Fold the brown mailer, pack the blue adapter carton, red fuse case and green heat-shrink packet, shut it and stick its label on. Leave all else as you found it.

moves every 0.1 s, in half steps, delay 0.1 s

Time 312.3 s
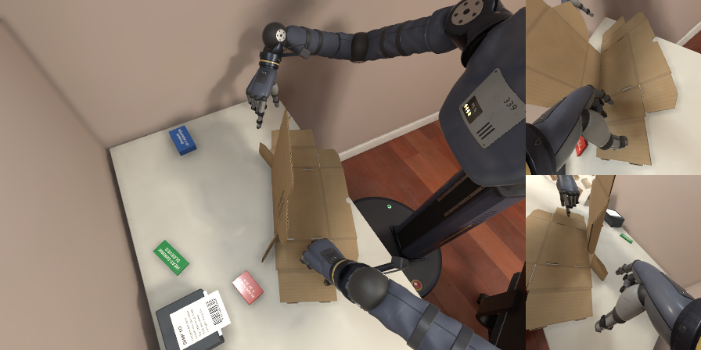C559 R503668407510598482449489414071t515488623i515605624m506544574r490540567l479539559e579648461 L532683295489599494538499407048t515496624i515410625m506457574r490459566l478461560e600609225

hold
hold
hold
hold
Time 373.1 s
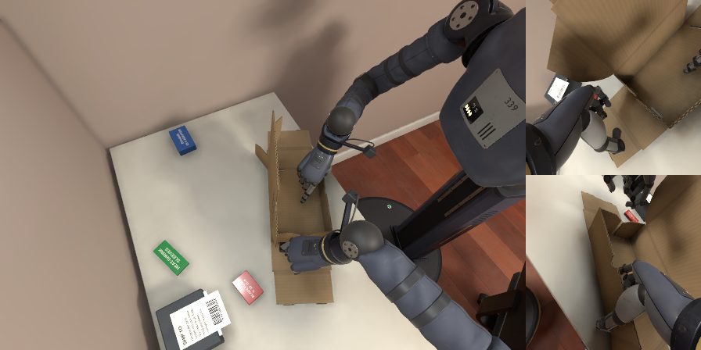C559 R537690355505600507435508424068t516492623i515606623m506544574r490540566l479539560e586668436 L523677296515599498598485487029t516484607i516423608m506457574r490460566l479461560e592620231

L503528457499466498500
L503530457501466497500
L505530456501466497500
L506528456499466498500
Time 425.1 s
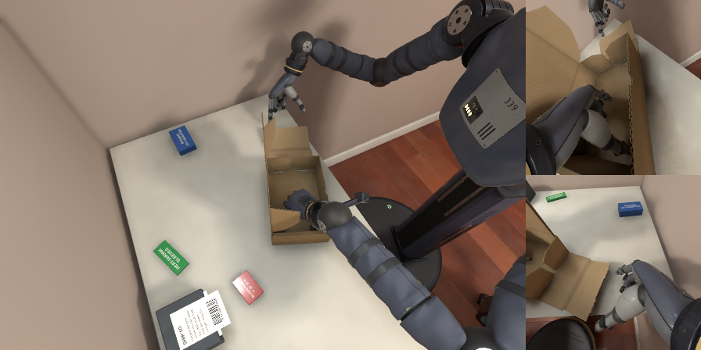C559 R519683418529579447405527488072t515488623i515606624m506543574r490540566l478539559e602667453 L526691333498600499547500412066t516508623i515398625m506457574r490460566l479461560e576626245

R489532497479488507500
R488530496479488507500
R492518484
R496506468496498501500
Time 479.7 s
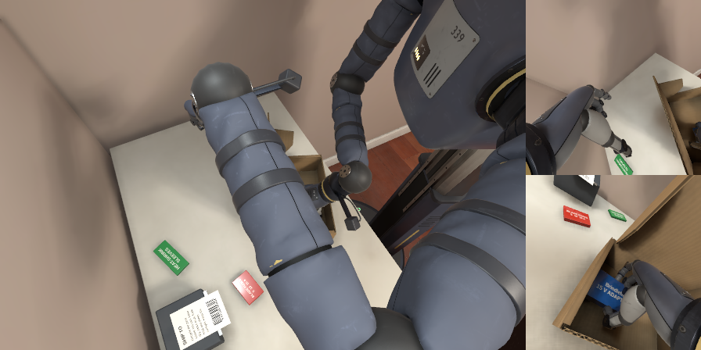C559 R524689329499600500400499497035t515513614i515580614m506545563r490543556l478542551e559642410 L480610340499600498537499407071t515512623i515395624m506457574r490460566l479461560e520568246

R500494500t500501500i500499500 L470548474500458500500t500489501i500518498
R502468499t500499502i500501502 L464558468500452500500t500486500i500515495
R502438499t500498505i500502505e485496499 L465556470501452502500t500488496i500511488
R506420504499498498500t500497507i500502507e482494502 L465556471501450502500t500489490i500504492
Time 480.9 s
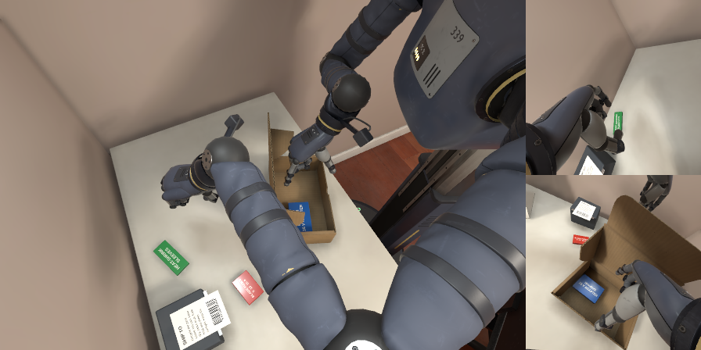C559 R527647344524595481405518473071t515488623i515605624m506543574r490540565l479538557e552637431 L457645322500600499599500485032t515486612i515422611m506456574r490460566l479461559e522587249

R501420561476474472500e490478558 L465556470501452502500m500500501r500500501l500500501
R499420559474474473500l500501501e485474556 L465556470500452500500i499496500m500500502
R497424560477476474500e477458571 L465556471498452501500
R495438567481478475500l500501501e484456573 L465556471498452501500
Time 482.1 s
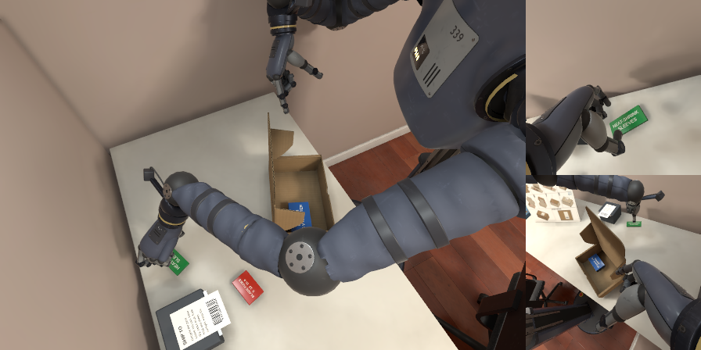C559 R521627386559577476427539444072t515488623i515605624m506543574r490540566l478539559e557620465 L436679304500600500565500576034t516487609i515420610m506456574r490460566l479461560e515604278

R479548492526526527500
R478550490527526529500
R476550491527526529500
R474550492528528529500
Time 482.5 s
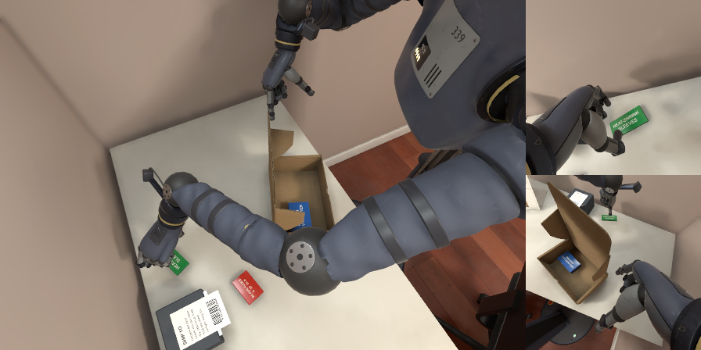C559 R515639386538591483411531467072t515488623i515605624m506543574r490540566l478539559e558623463 L436679304499600500565501576034t516487609i515420610m506456574r490460566l479461560e515604278

R476550491528528529500
R478550490527528529500
R480548490524526528500
R487528494516516518500 L500500500
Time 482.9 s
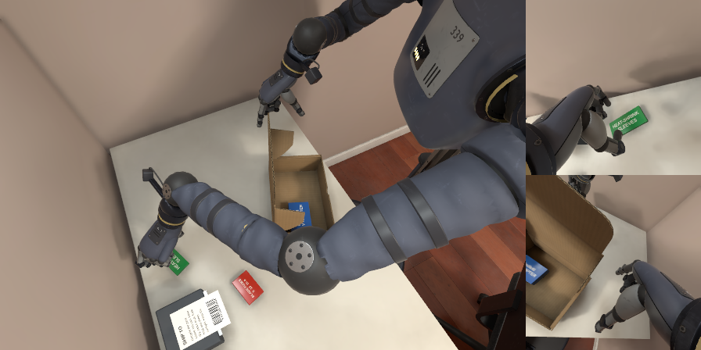C559 R509650384516599496402516491072t515488623i515605624m506543574r490540566l478539559e559629455 L436679304499600500565501576034t516487609i515420610m506456574r490460566l479461560e515604278

hold
R498502501
hold
hold
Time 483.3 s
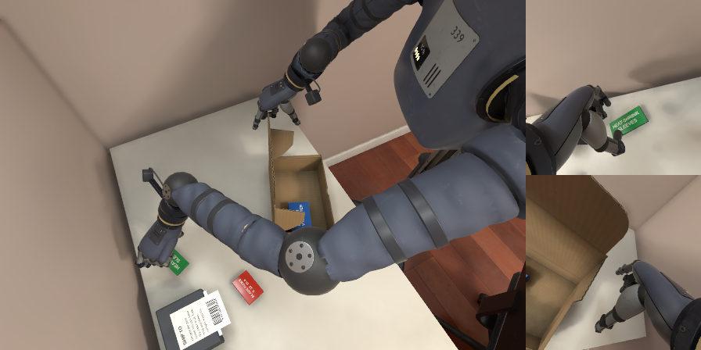C559 R508653384511599501401511497072t515488623i515605624m506543574r490540566l478539559e559630454 L436679304499600500565501576034t516487609i515420610m506456574r490460566l479461560e515604278

hold
L501500497
R502500499 L501498497
hold
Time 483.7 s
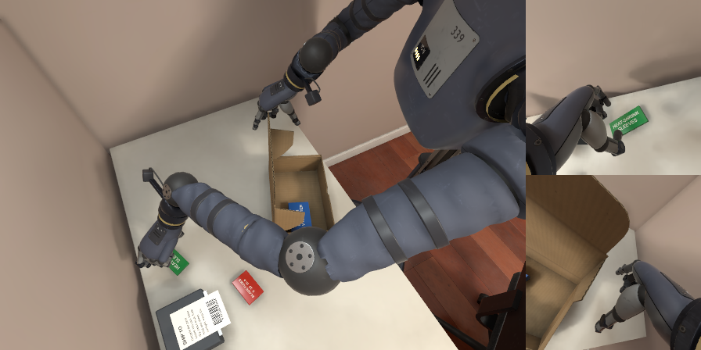C559 R508653384511599501401511497072t515488623i515605624m506543574r490540566l478539559e559630454 L436679304499600500565501576034t516487609i515420610m506456574r490460566l479461560e515604277

hold
hold
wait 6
L499524503
L497548505
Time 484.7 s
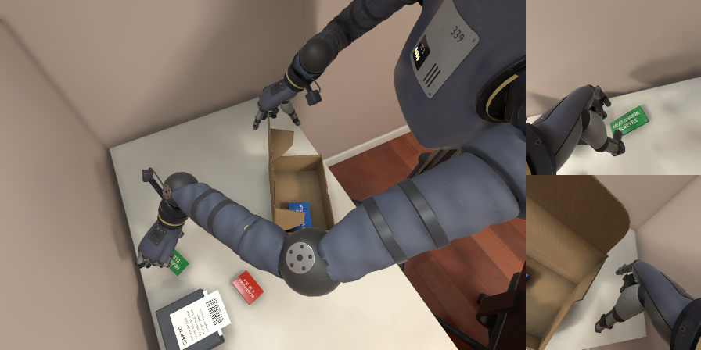C559 R508653384511599501401511496072t515488623i515605624m506543574r490540566l478539559e559630454 L436679304499600500565501576034t516487609i515420610m506456574r490460566l479461560e515604277

L499554504
L499546503
L501542502
L503536501
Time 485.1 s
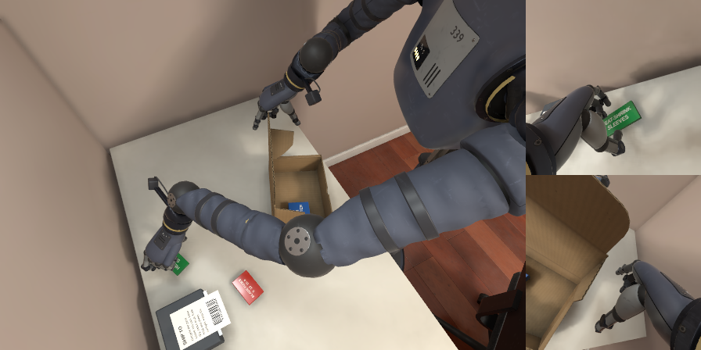C559 R508653384511599501401511496072t515488623i515605624m506543574r490540566l478539559e559630454 L436692305500600500565500576034t516487609i515420610m506456574r490460566l479461560e516609286

L500520500
L500506500
hold
hold
L499506498t501496497i501503497
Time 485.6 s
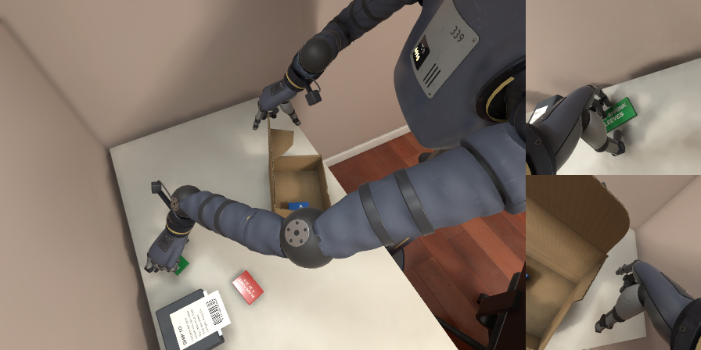C559 R508653384511599501401511496072t515488623i515605624m506543574r490540566l478539559e559630454 L436694305500600500565500576034t516487609i515420610m506456574r490460566l479461560e516610288

L500512500t502488497i502512497
L501510502t501488498
Lt501489500i501512500
Lt500501499i500501499l500500499
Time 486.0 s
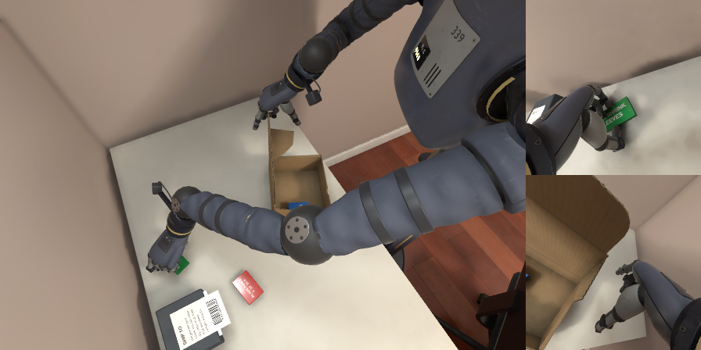C559 R508653384511599501401511496072t515488623i515605624m506543574r490540566l478539559e559630454 L436695305499600500565500576023t516480607i517427608m506456574r490460566l479461560e516611290

Lt500498499i501503498m500500497r500500497l500500498
R497500499 Lt500497498i501504497l501500497
Lt500495499m500500497r500500497
Li500505499m500500497r500500497l501499497
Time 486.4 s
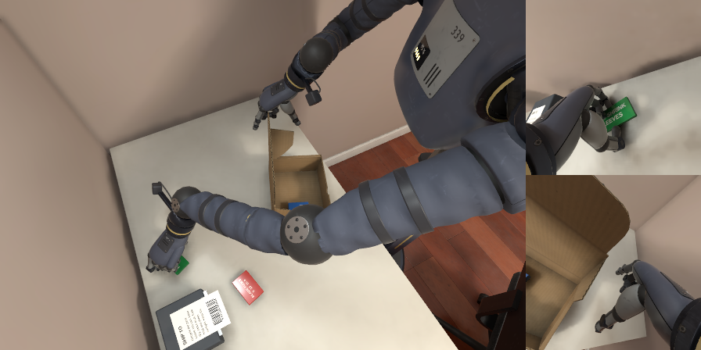C559 R508653384511599501401511496072t515488623i515605624m506543574r490540566l478539559e559630454 L436696305499600500565500576023t516480606i517427607m506456572r490460564l479461557e517611290

Lm500500497r500500497
hold
Lm500500497r500500497l500500498
hold
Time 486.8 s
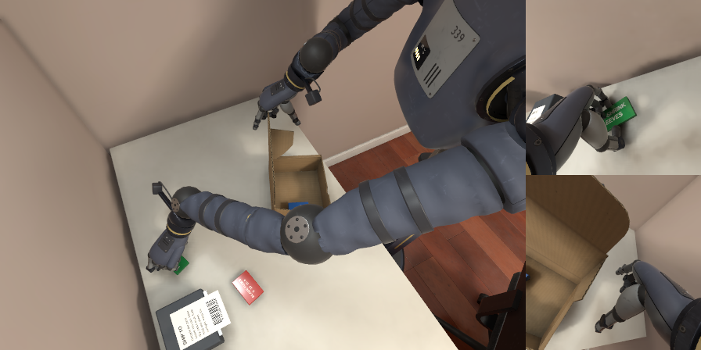C559 R508653384511599501401511496072t515488623i515605624m506543574r490540566l478539559e559630454 L436696305499600500565501576023t516480606i517427607m506456568r490460560l479460555e516611290

Lm500500497r500499497l500500498
hold
Lm500500497l500499498
Lm500499498r499499499
hold
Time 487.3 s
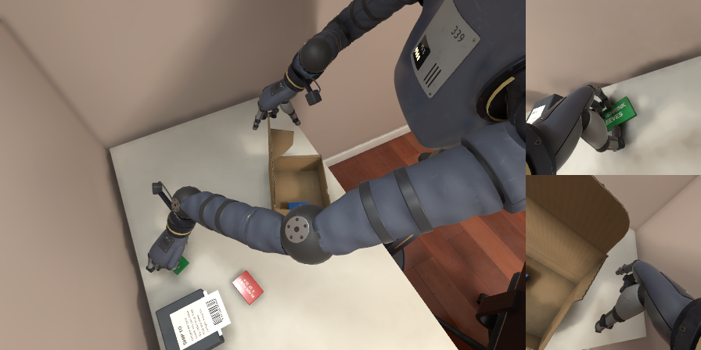C559 R508653384511599500401511496072t515488623i515605624m506543574r490540566l478539559e559630454 L436696305499600500566501576023t516480606i517427607m506456563r490459557l478459551e517611290

hold
Lm500499499r500499499l500499499
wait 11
L504472499499502498500e494484468
L508440499499506498500e494472439
L519422500503514495500
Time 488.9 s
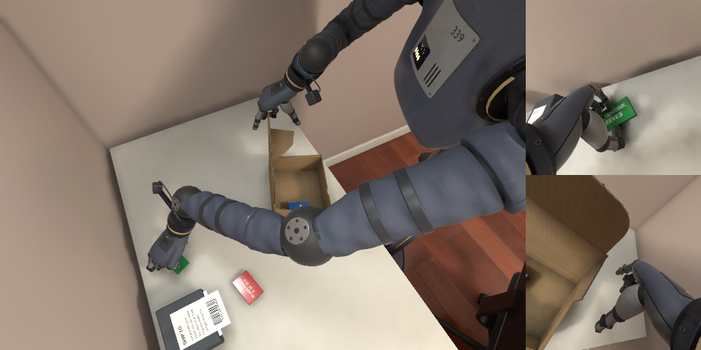C559 R508653384511599500401511496072t515488623i515605624m506543574r490540566l478539559e559630454 L436691305500600499566501575024t516480606i517427607m506455562r490458556l478458551e516608283

L534420501503524491500
L547416501504534486500
L556412505504540482500
L561412505504542482500e517450418
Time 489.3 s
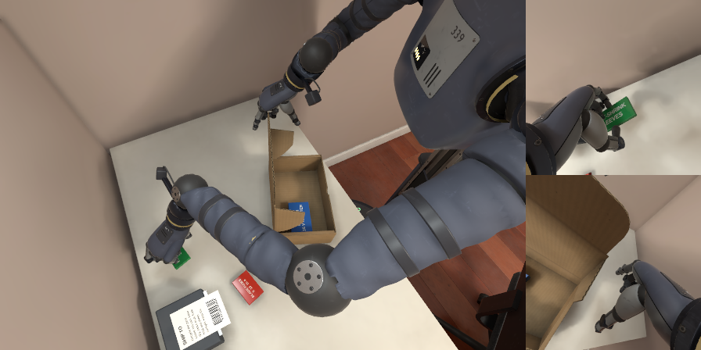C559 R508653384511599500401511496072t515488623i515605624m506543574r490540566l478539559e559630454 L445674305507600501580494560024t516480606i517427607m506455562r490458556l478458551e519601264

L561412505504544482500e516446427
L561414505506544481500
L561414505506544481500
L563412506506546479500
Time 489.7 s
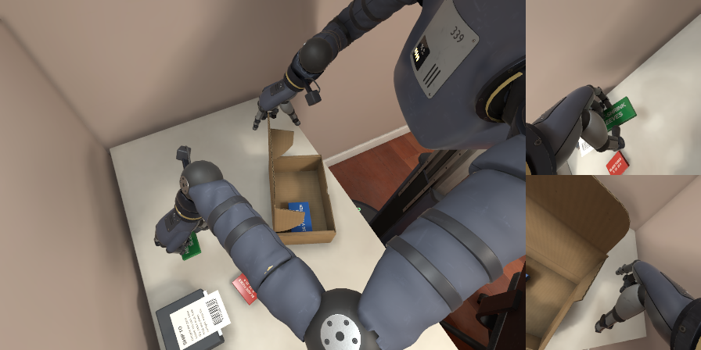C559 R508653384511599500401511496072t515488623i515605624m506543574r490540566l478539559e559630454 L458655306520598500593481531024t516480606i517427607m506455562r490458556l478458551e523590250

L561412507506546479500
L561414507504544482500
L561412507504544482500e513454470
L561412507506544481500e511454475
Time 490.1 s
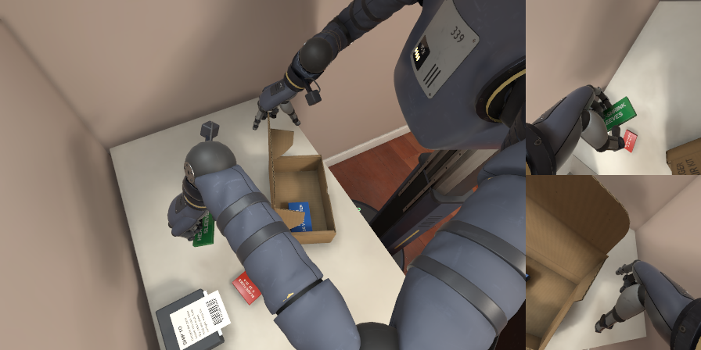C559 R508653384511599500401511496072t515488623i515605624m506543574r490540566l478539559e559630454 L472636308532595495595468499024t516480606i517427607m506455562r490458556l478458551e527581242

L561412507506544481500
L564414508504544482500
L562412509504544482500
L562412509506546481500
